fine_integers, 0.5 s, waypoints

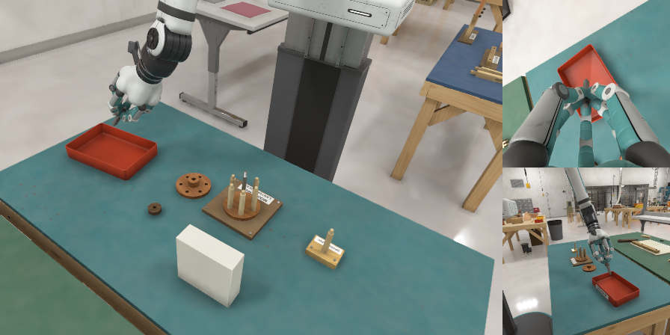R 521 -289 144, 5 -58 -81, -8 81 -58, 6, tips 0 -11 145, 11 -4 145, 6 9 145, -7 8 145, -10 -4 145. Camera 1054 316 617, -70 -32 -63, -49 87 10
52093,-28914,14437,-1398,29683,-9505,581,0,-1133,14489,1058,-350,14474,623,878,14479,-650,840,14493,-1047,-350,14485

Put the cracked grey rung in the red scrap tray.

54437,-33802,9901,-1251,28658,-11896,1103,0,848,13104,-1515,446,12486,-857,-1304,12498,842,-1437,12413,1637,445,12397
